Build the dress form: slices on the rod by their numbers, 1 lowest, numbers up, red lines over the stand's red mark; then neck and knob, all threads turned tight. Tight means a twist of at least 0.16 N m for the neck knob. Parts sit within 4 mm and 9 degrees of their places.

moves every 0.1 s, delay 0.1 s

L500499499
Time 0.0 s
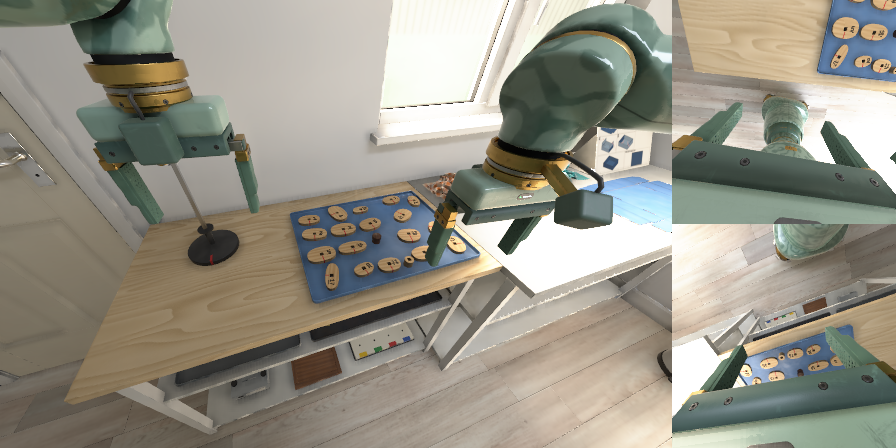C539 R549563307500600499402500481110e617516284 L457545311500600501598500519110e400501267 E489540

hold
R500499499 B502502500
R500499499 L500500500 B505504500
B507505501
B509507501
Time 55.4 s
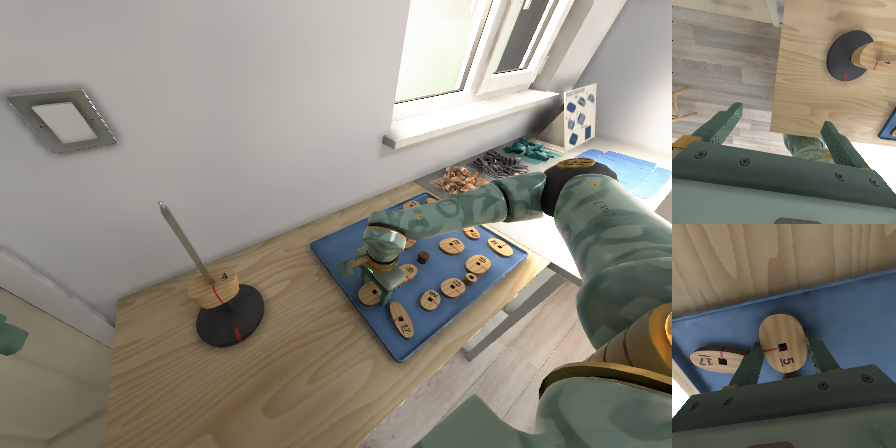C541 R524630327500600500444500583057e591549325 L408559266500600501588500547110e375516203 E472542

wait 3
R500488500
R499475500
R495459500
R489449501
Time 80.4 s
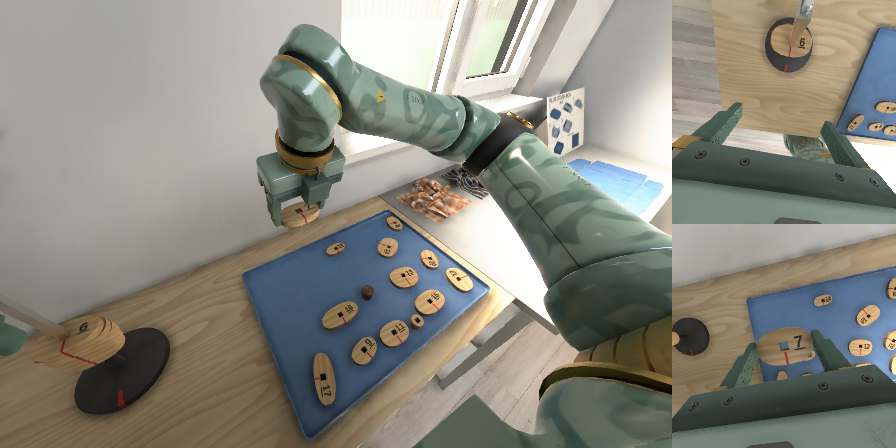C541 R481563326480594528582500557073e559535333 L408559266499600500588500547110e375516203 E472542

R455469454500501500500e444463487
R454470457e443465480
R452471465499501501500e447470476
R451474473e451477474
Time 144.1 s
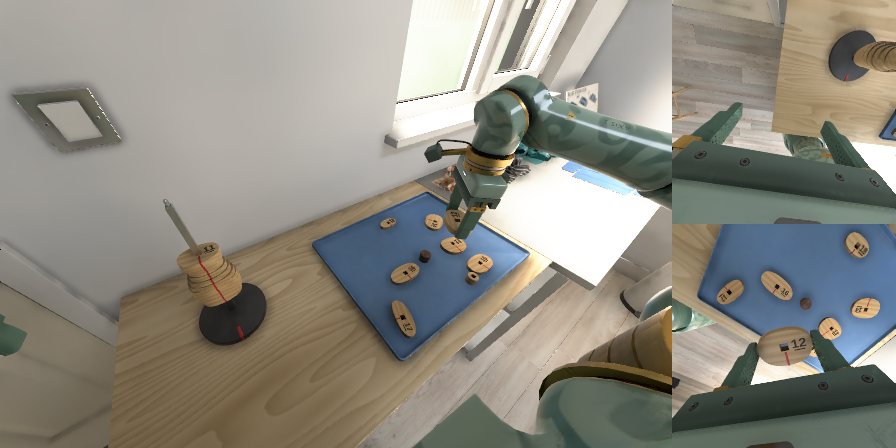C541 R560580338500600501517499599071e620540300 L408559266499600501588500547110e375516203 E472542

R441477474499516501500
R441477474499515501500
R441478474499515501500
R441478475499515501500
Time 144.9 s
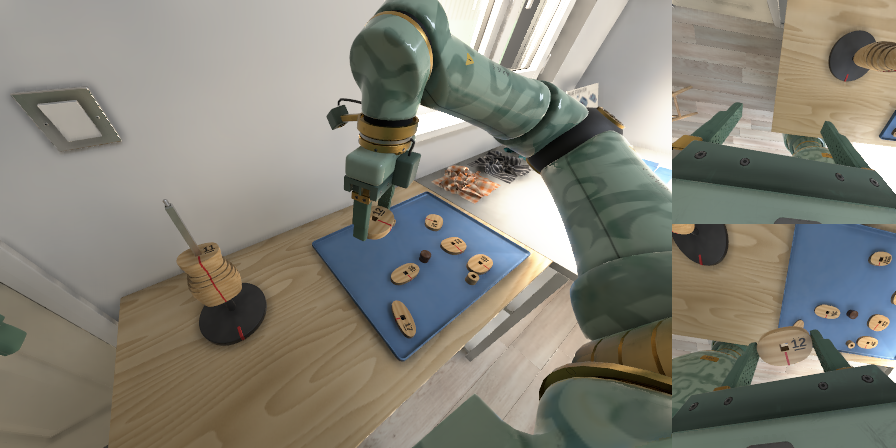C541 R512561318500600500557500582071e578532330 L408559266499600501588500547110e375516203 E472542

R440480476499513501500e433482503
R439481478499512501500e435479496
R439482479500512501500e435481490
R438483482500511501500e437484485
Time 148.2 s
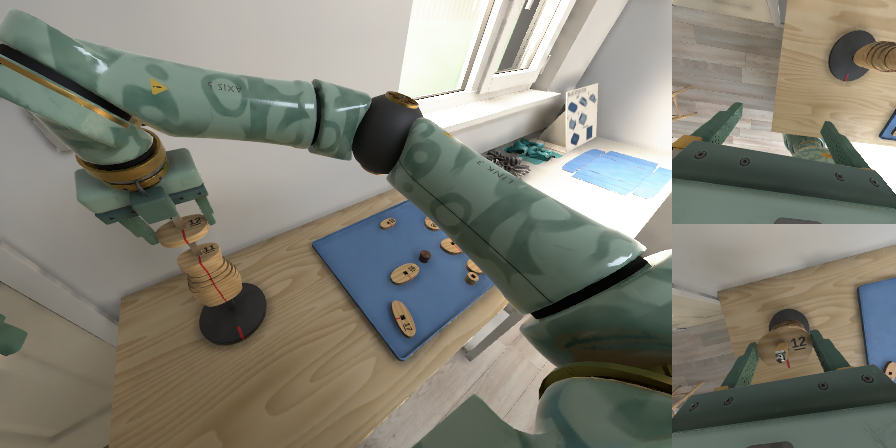C541 R439564316481594529584500555071e516528322 L408559266500600501588500547110e375516203 E472542

R500522500507500505500e506502504
R500521500503500502500e503501502
R501518500501500500510e502501501
R501511500e500500500
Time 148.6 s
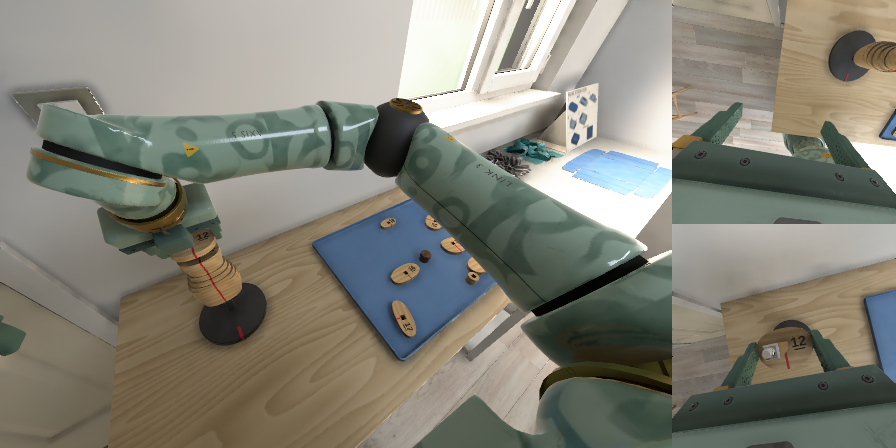C541 R439572316474588539584500555071e519529324 L408558266500600501588500547110e375516203 E472542

Re500500500
hold
hold
hold
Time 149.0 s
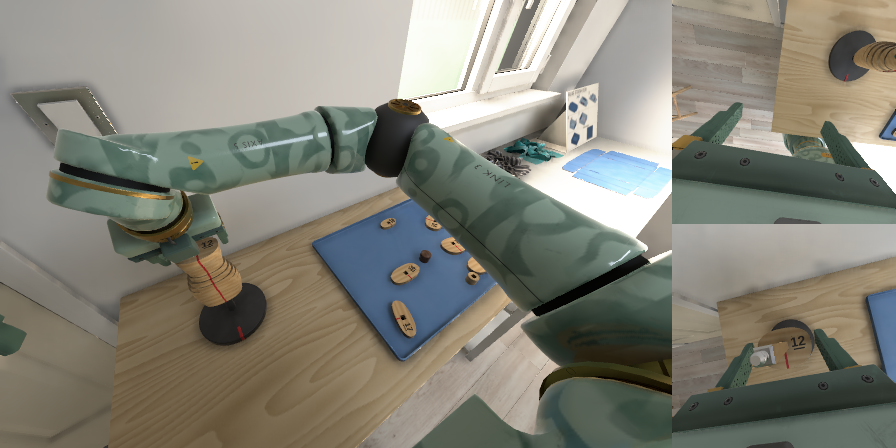C541 R439575316474588539584500555081e519529324 L408559266500600501588500547110e375516203 E472542

R505494491
R513487482499499500500
R525482473495498497500
R538482470491496494486
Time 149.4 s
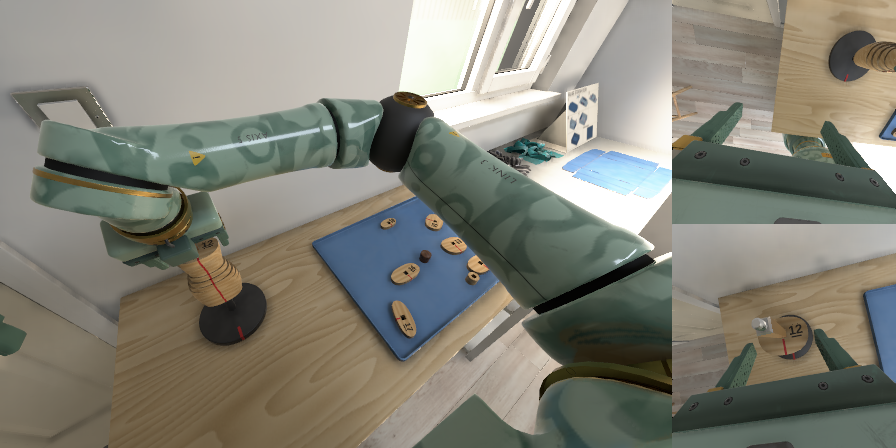C541 R443572311474589538583500556081e520528324 L408559266500600501588500547110e375516203 E472542

R552489480487493490500
R563498495484490488500
R567506507483487486500
R567509515485486486500
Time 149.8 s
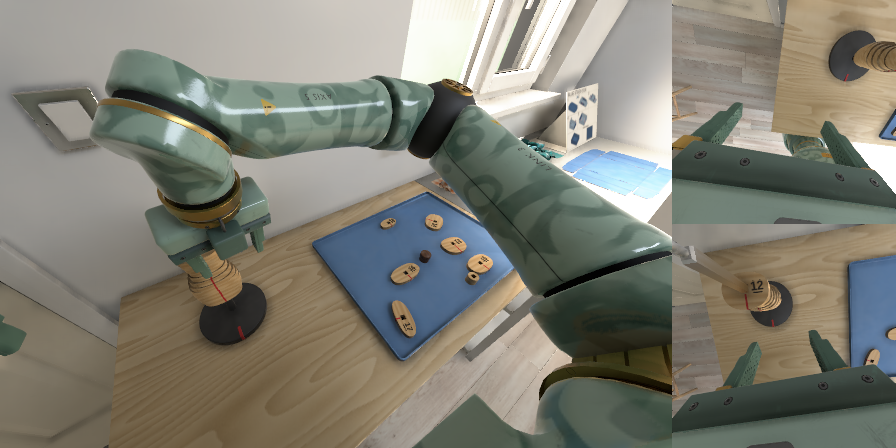C541 R465569305484597518576500565067e533525329 L408559266500600501588500547110e375516203 E472542

R565512519487485487500
R564514522490483489500
R563515525494482492500
R562516527498482496500
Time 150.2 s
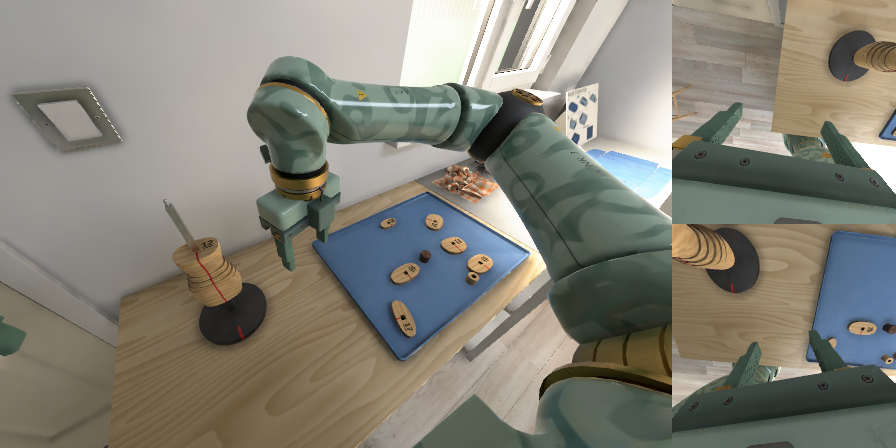C541 R491574314498600501559501581067e558528333 L408559266500600501588500547110e375516203 E472542

R560517528500481498500
R560518529500480499500
R560519530500480499500
R559520531500480499500
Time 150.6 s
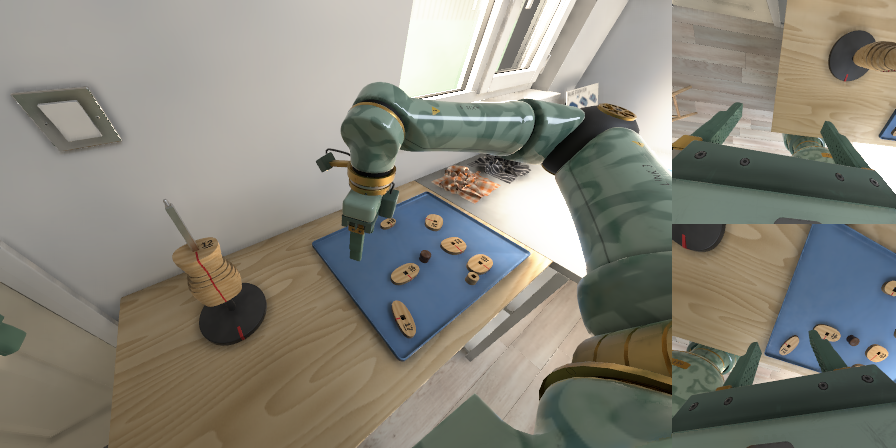C541 R516582326499600500535501594067e585531327 L408559266500600501588500547110e375516203 E472542

R558521531500480499500
R558521531500481499500
R558522531501481499500
R557523532501481499500
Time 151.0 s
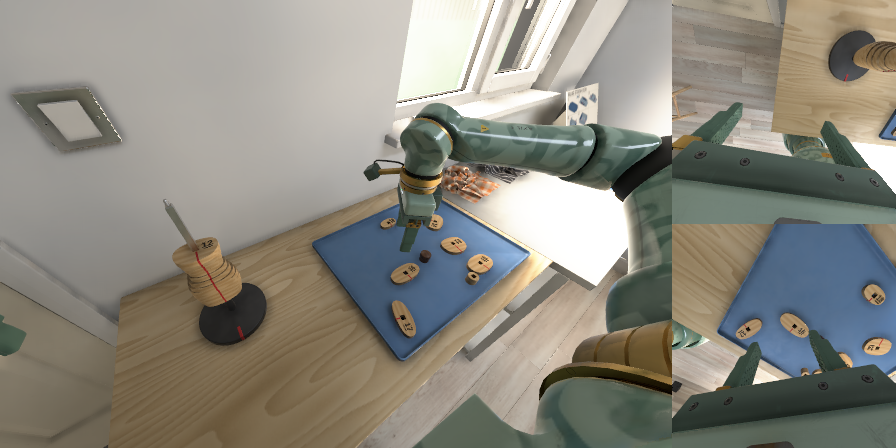C541 R539590339500600499507501600067e605536315 L408559266500600501588500547110e375516203 E472542

R557525532500482499500
R556525532500483499500
R556527531500484500500
R555527531501485500500
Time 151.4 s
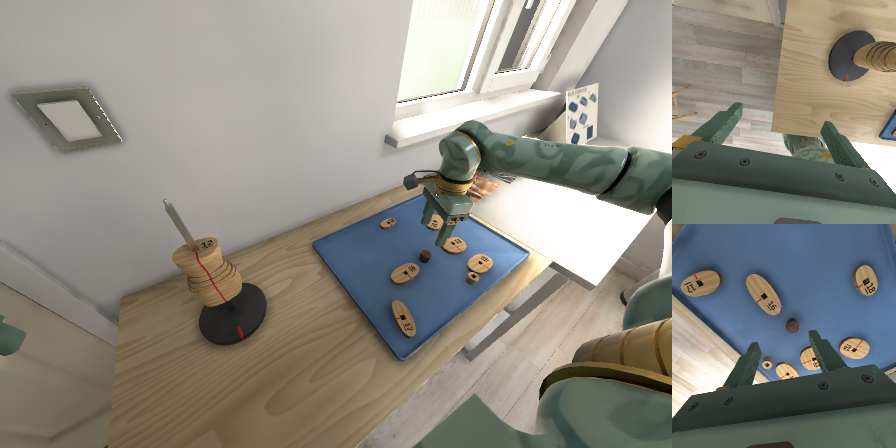C541 R562600352500600499482501598067e615540305 L408559266500600501588500547110e375516203 E472542

R554529529501487499500
R549529527501489499500
R539526521501492499500
R529521515501494499500
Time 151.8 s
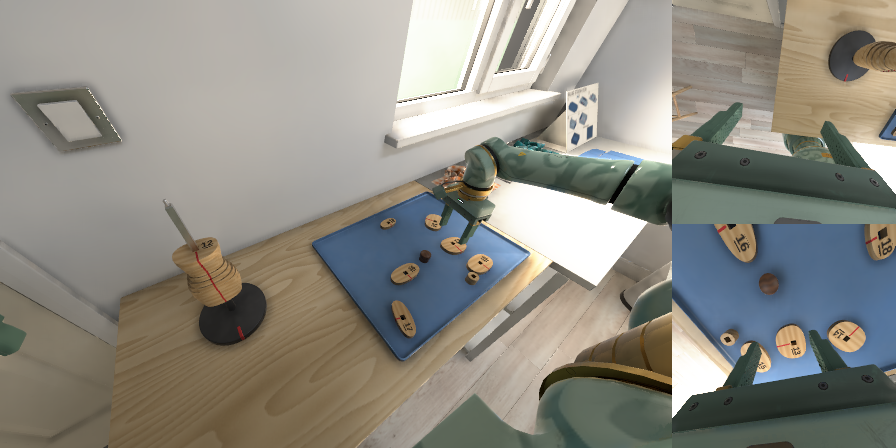C541 R582612364499600499465500594067e618542303 L408559266500600501588500547110e375516203 E472542

R518514508
R511508504
R505504502
hold
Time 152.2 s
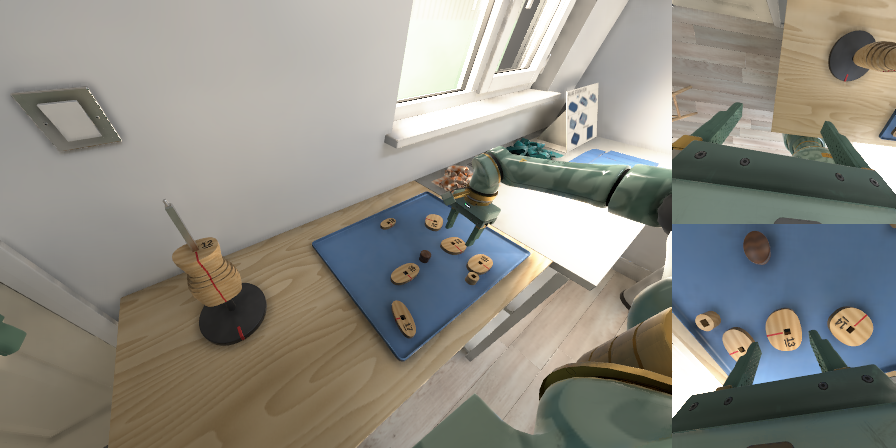C541 R589618368500600500461500592067e617543304 L408559266500600501588500547110e375516203 E472542

hold
hold
hold
R500508499
R500517499500501500500
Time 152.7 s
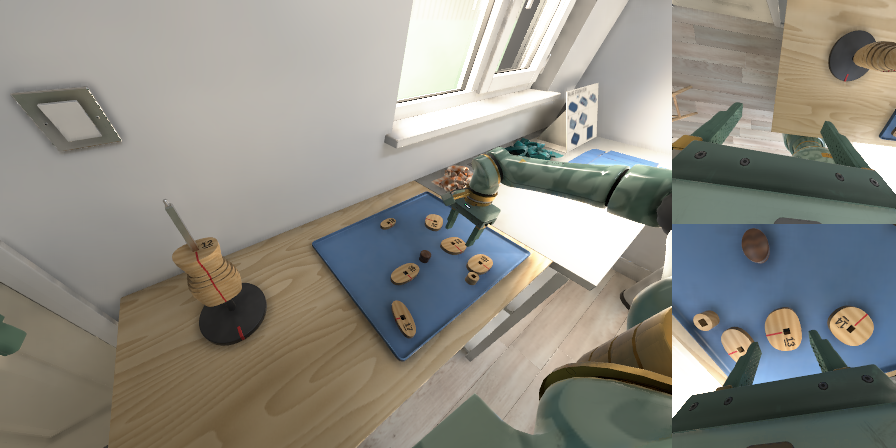C541 R589618368500600500461500592067e617544304 L408559266500600501588500547110e375516203 E472542

R500522499
R500520500
R500517499
R500512499
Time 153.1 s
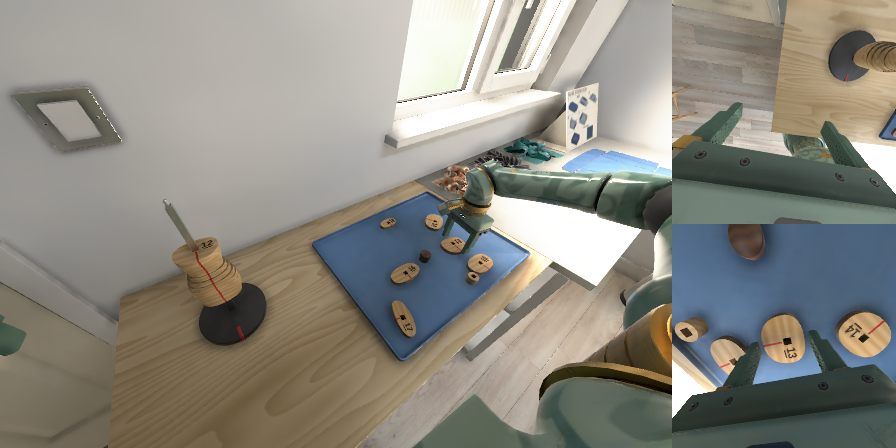C541 R589627368500600500462500593067e615545305 L408559266500600501588500547110e375516203 E472542

R500506500
hold
hold
R500499499500500500489
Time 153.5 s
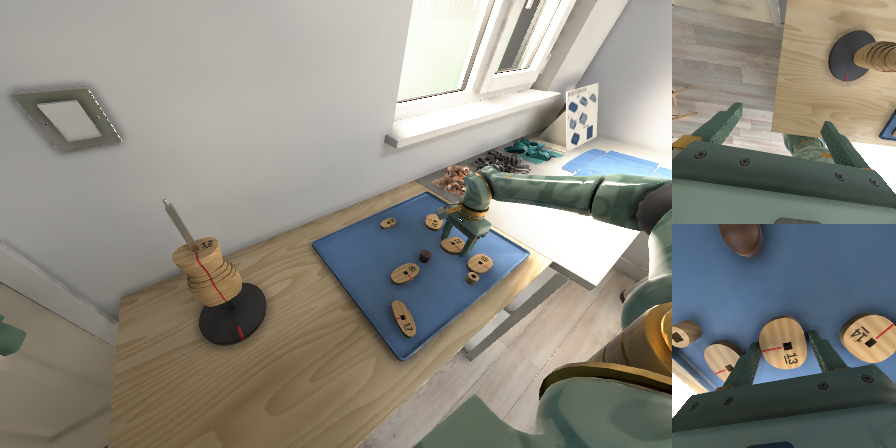C541 R589630368500600500462500593067e615546306 L408559266500600501588500547110e375516203 E472542

hold
hold
hold
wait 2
R500488500
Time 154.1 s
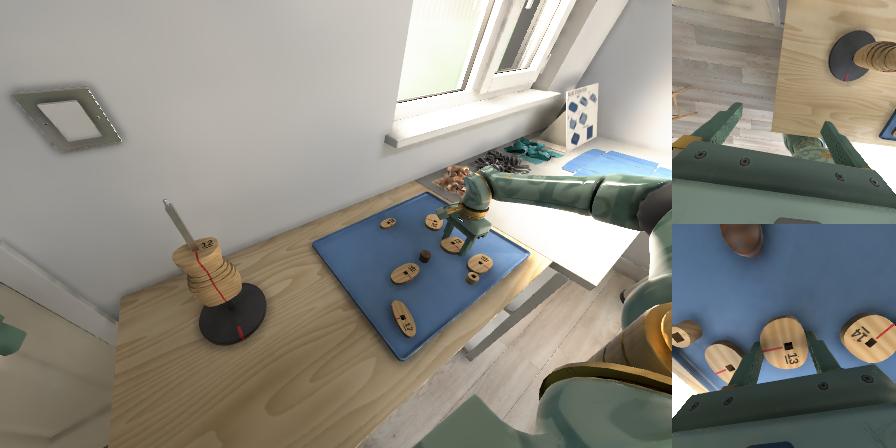C541 R589630367500600500462500593058e615546306 L408559266500600501588500547110e375516203 E472542

R498475499
R490461497
R480452494
R468449491500499500500
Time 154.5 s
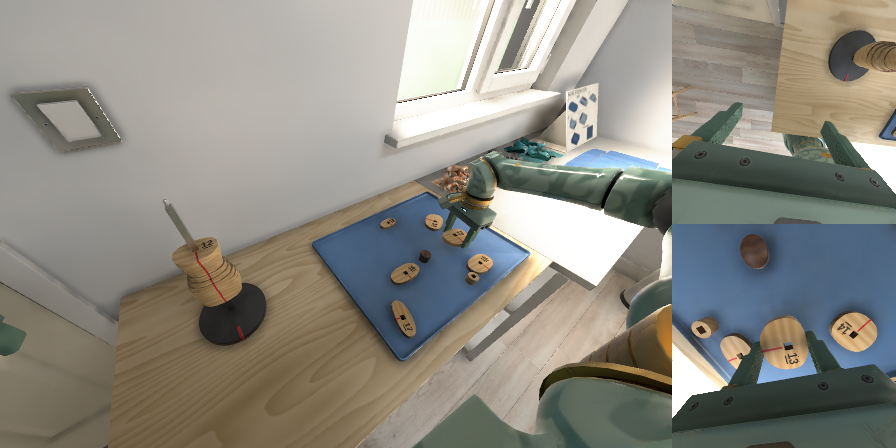C541 R586618367500600500462500593058e616544304 L408559266500600501588500547110e375516203 E472542

R460450489
R454454487499498500500e493490511
R450457486499498500500e487488515
R447459486499497500500e483487519
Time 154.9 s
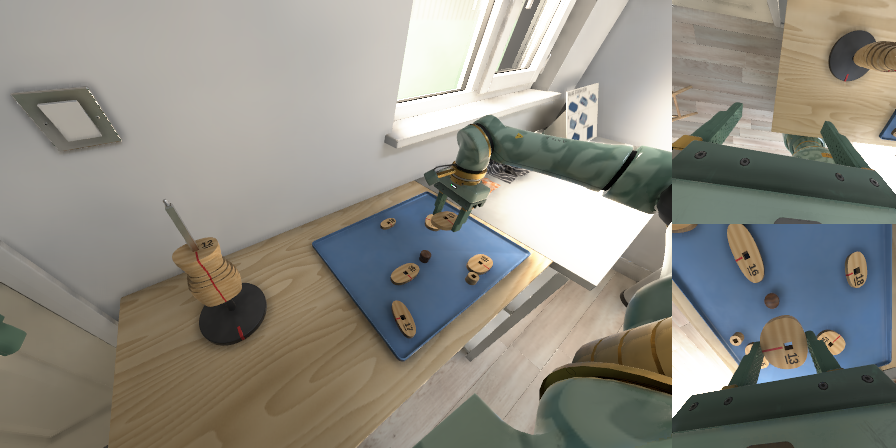C541 R569598362500600500460500592058e616541305 L408559266500600501588500547110e375516203 E472542

R446462485499497501500e478486522
R444464484500497501500
R444465483500497500500
R444467483499497500500
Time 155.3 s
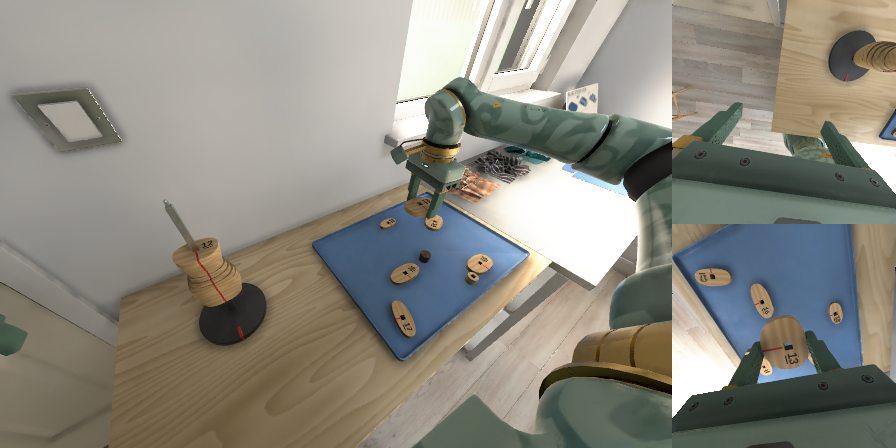C541 R547582356500600501456500590058e608535313 L408559266500600500588500547110e375516203 E472542

R443468483499497501500
R442469483500497501500
R442470482500497500500
R442471482500497500500
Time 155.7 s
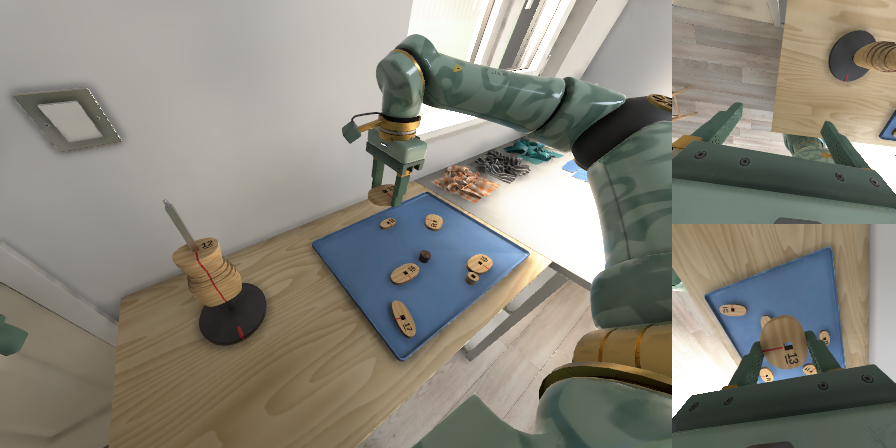C541 R523569349500600500453500588058e592528323 L408559266499600500588500547110e375516203 E472542

R442473481
R442474481500498501500
R442475480500497501500
R442476479500497501500
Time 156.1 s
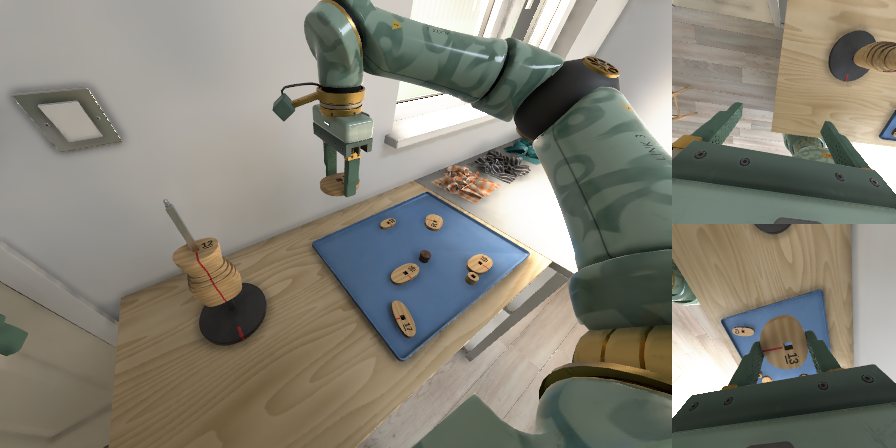C541 R499558341501600500450500586058e571520329 L408559266499600501588500547110e375516203 E472542

R441477479500497501500
R441478478
R441480478500498501500
R443483477500498501500
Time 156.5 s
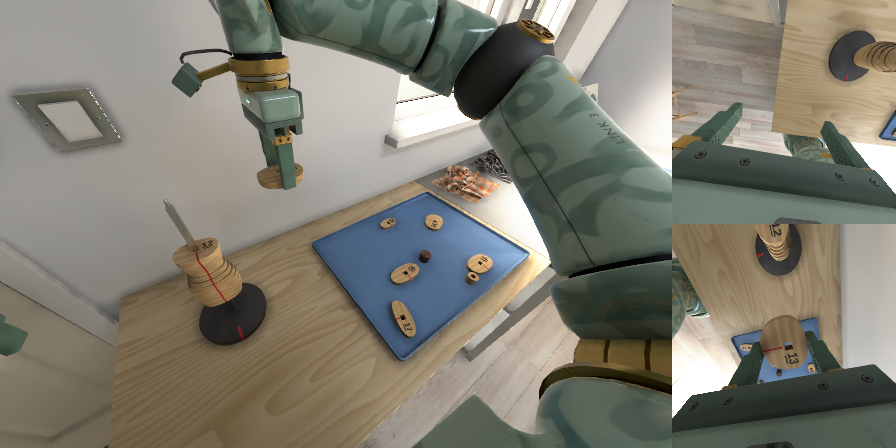C541 R474549332501600500447501585058e547512328 L408559266499600501588500547110e375516203 E472542

R446487477
R457491480
R469495485
R481498490
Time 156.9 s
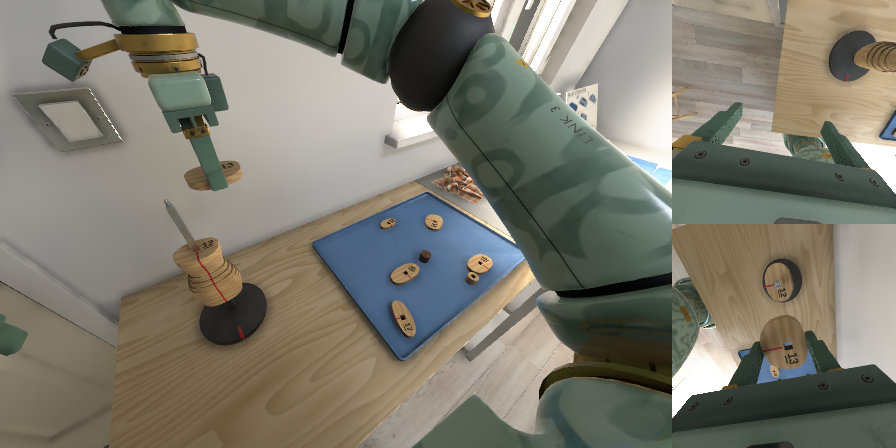C541 R454544323501600499445501584058e525507319 L408559266500600501588500547110e375516203 E472542

R489499494
hold
hold
hold
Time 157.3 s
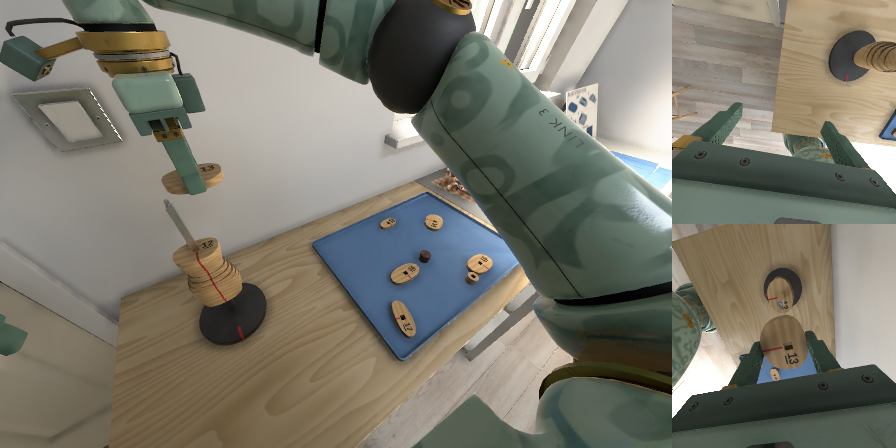C541 R449544321500600500445500584058e519507316 L408559266500600501588500547110e375516203 E472542

hold
hold
R491500494500499500500
R482500488
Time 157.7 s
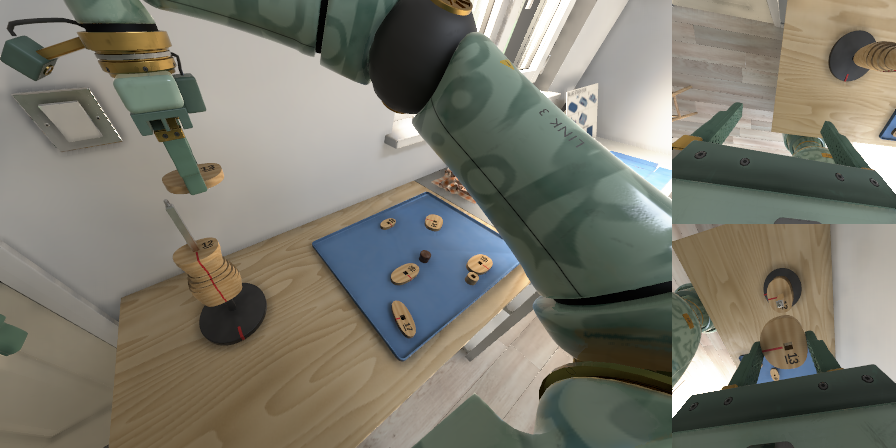C541 R449544321500600500445500584058e519507316 L408559266500600501588500547110e375516203 E472542

R477502484
R479506484
R487511490
R495515496
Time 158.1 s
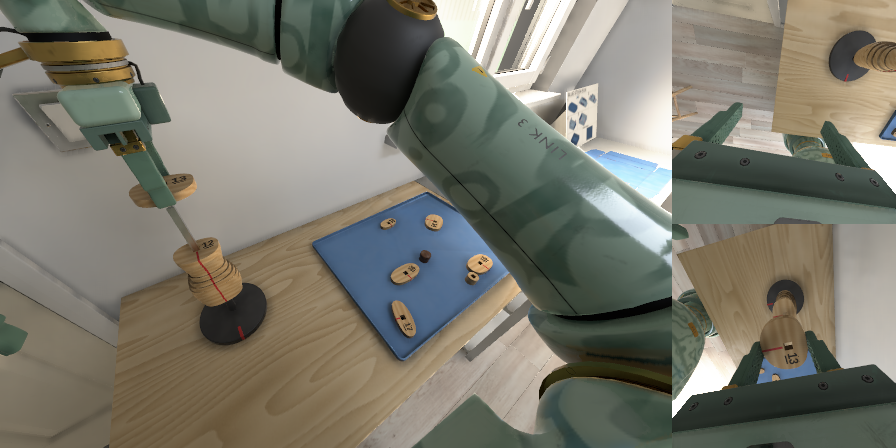C541 R440546315500600499445501583058e511508311 L408559266500600501588500547110e375516203 E472542

R499518500
R500520500500500501500
R500520500498500504500e508522516
R500519500495499509500e515528523
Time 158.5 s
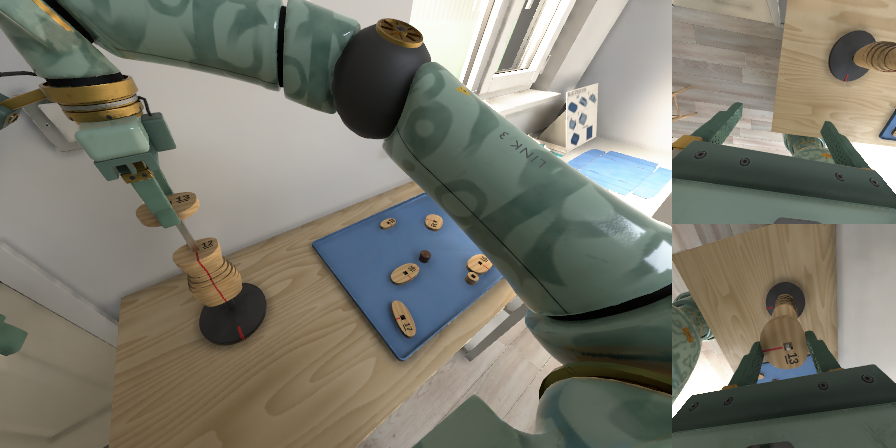C541 R440554314499600499445500583058e511512313 L408559266500600501588500547110e375516203 E472542

R500519500491499513500e522532526
R500518499490500515500
R500518499490500515500
R500518499490500515500
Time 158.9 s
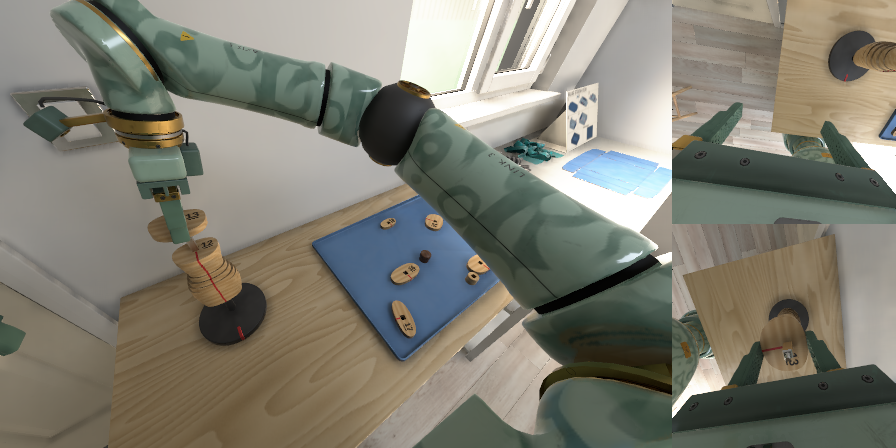C541 R439561314480597487444500583059e519525323 L408558266500600501588500547110e375516203 E472542

R500518499490500515500
R500519499491500513500
R500519499494500508500
R500519500498500503509
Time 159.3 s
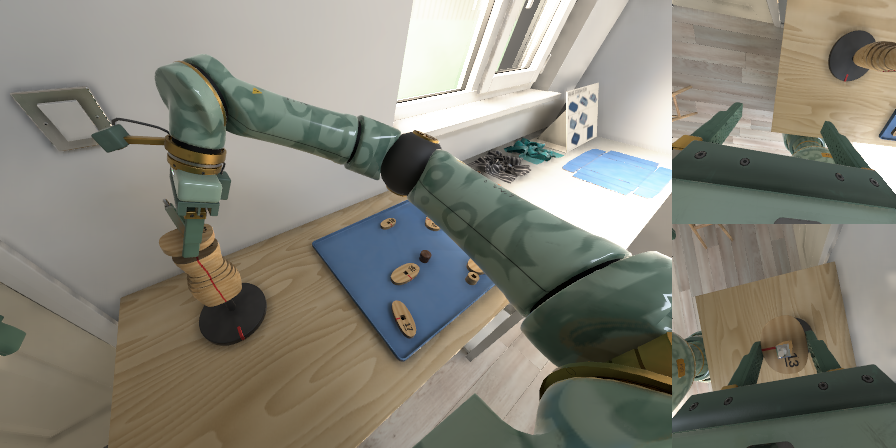C541 R439569313462589474444500583059e528541329 L408558266500600501588500547110e375516203 E472542

R501512500500500500500
hold
hold
R500499499
hold
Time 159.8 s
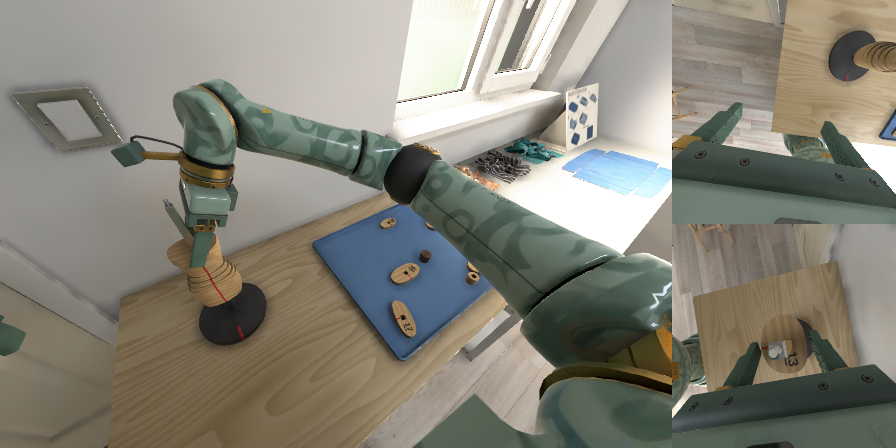C541 R439573314461588474444500583068e530545330 L408558266500600501588500547110e375516203 E472542

hold
hold
R509493505
R519487512
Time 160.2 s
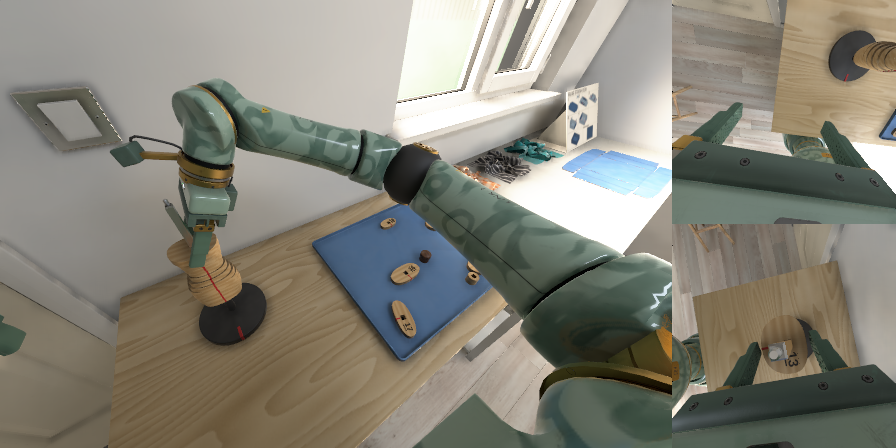C541 R439573314461588474444500583068e530545330 L408558266500600501588500547110e375516203 E472542

R532481520
R542478527500500500496
R550479531500500499500
R555484534501501498500
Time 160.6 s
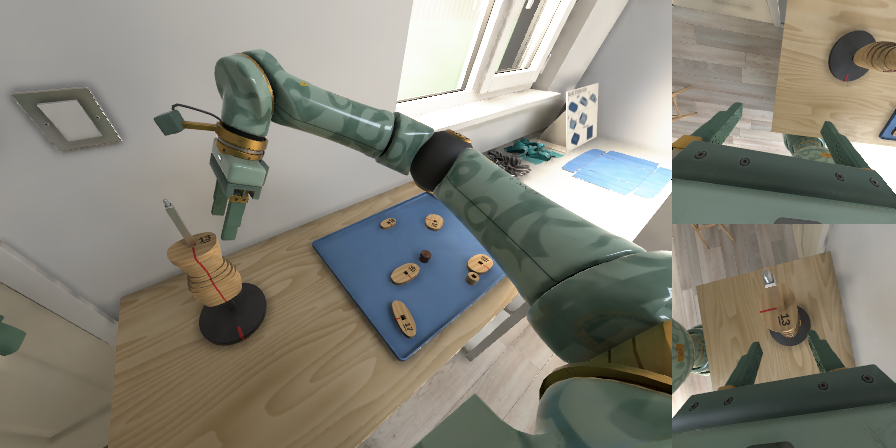C541 R454565323461588474445500583064e541541333 L408559266500600501588500547110e375516203 E472542

R558490535504506493500
R559495535506513488500e539485499
R559500534507521483500
R559505534507527480500
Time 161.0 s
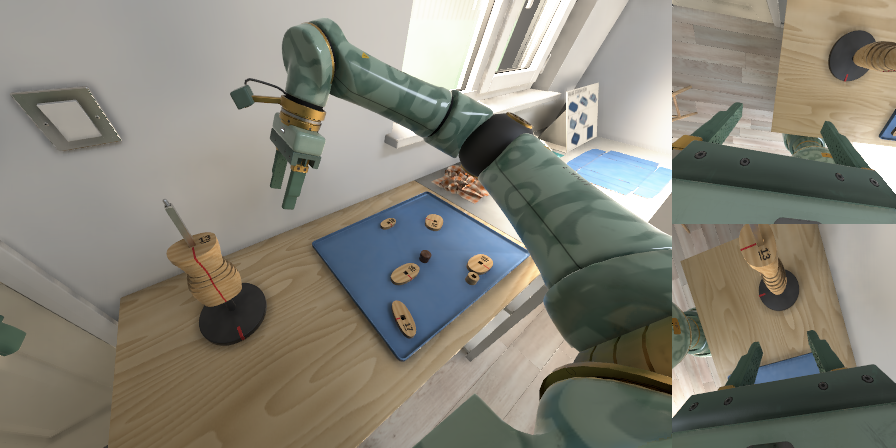C541 R477562338468594484456500590064e559536334 L408558266500600501588500547110e375516203 E472542

R560509533505532479500
R560512533503535480500
R559516532501538484500
R558518532500540489500
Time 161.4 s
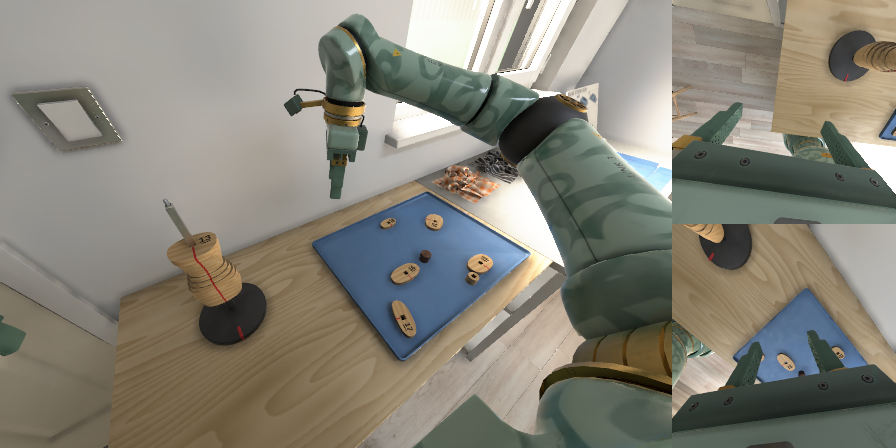C541 R502566352492600499501501600064e572530331 L408558266500600501588500547110e375516203 E472542

R558521531499542494500
R558524530499544497500
R557527529500544499500
R555528529500544499500
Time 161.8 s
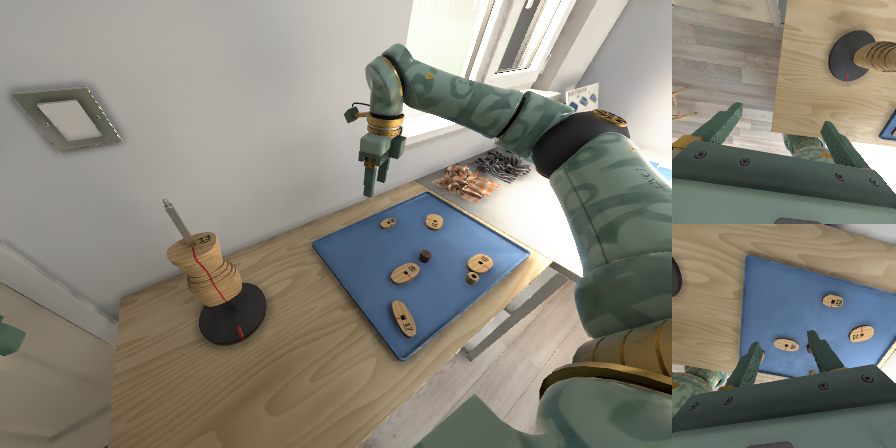C541 R525575365499600499558501581064e584533328 L408558266500600501588500547110e375516203 E472542

R554529528500543499500
R553531528500543499500
R553533527501541499500
R552535527501540499500
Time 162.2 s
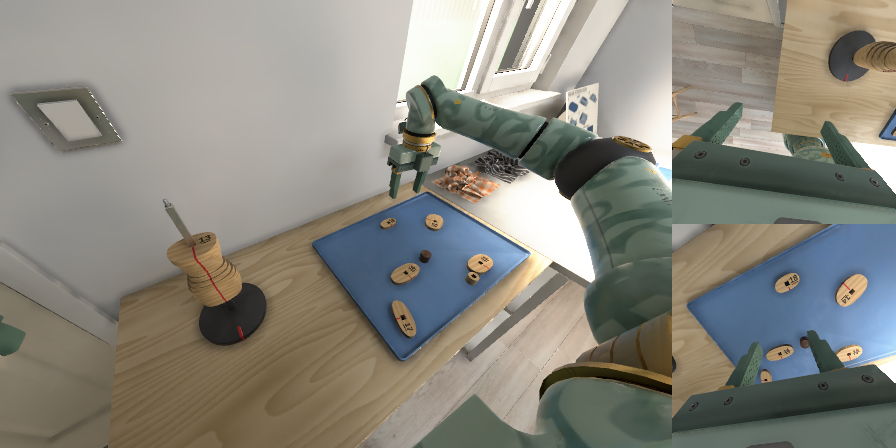C541 R548588377500600499595501531064e594540323 L408558266500600501588500547110e375516203 E472542

R551537526501537499500
R549538525501534500500
R547539524501530500500
R543538522501526500500
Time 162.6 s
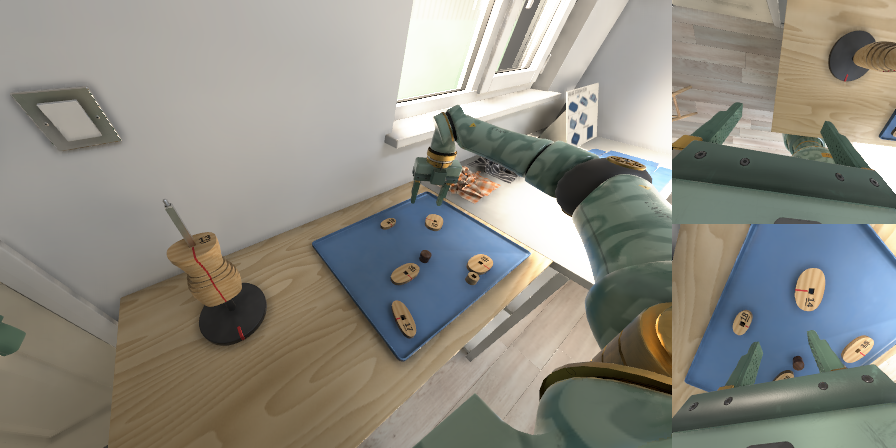C541 R568604388499600499598500479064e597547321 L408558266500600501588500547110e375516203 E472542

R533532517501519499500
R524524513501512499500
R514516508501506500500
R507509504501502500500
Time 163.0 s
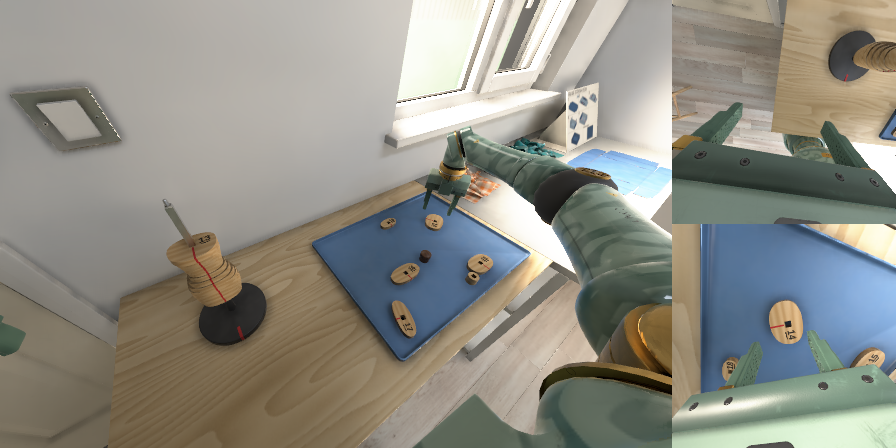C541 R582616395500600500590500455064e593552323 L408558266500600501588500547110e375516203 E472542

R502504502
hold
hold
hold
hold
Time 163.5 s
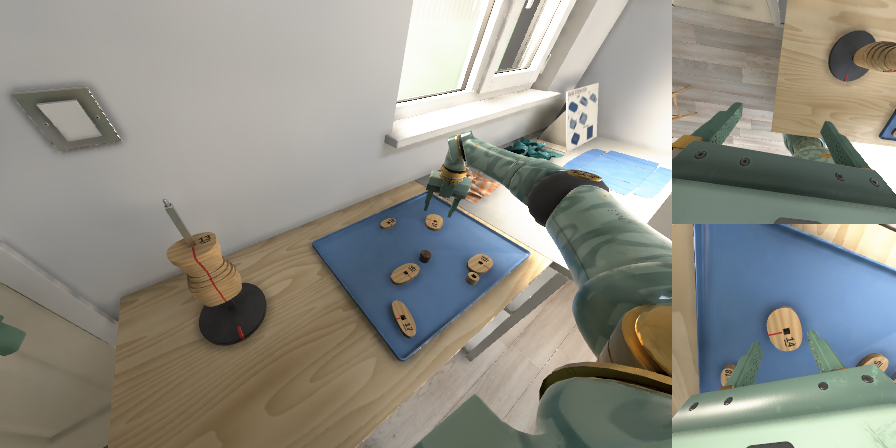C541 R583618395500600500589500455064e591553324 L408558266500600501588500547110e375516203 E472542

R501508500
R502517501
R501522501
R500521500
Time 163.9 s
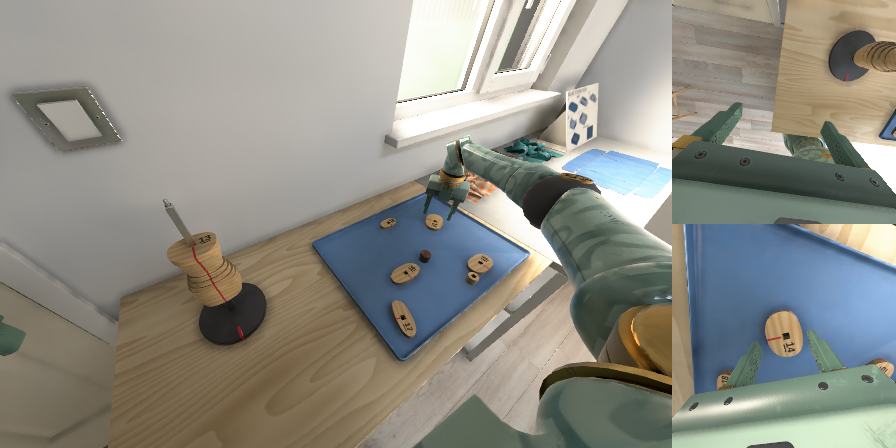C541 R583623396500600500589500455064e590555324 L408558266500600501588500547110e375516203 E472542

R500517499
R500511500500499500500
R500506500
hold
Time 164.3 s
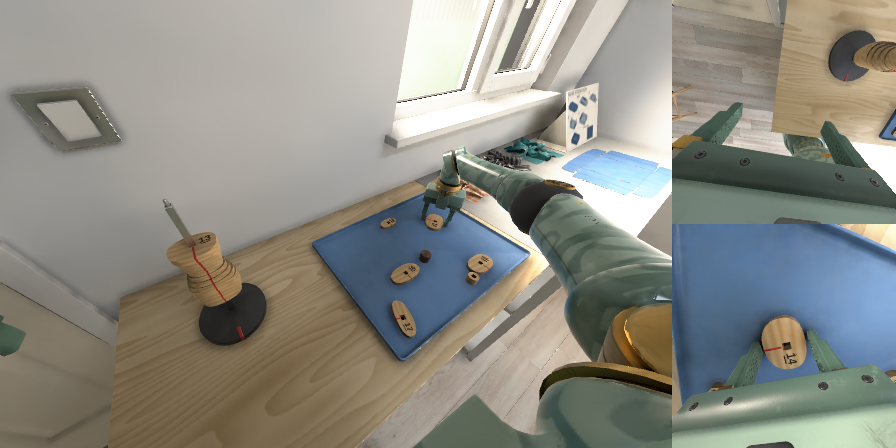C541 R583629396500600500590500456064e587558325 L408558266500600501588500547110e375516203 E472542

hold
R500499499500500500490
hold
hold
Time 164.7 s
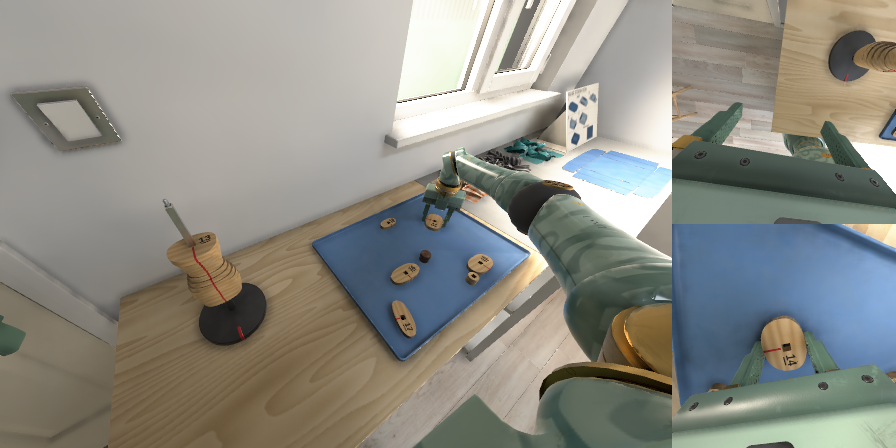C541 R583630396500600500590500456055e587559325 L408558266500600501588500547110e375516203 E472542

R501499500
hold
hold
hold
R499487499
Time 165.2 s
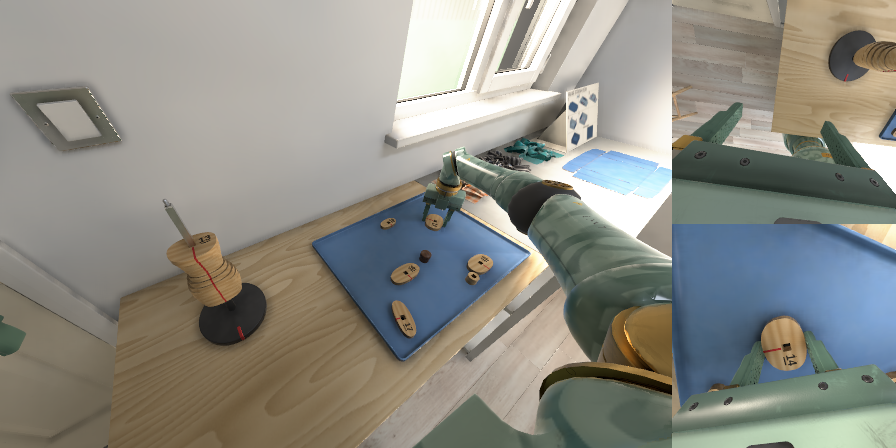C541 R583630396500600500590500456056e586559325 L408558266500600501588500547110e375516203 E472542

R498474499
R491459495500496500500
R480451489500490500500
R469448483500484500500
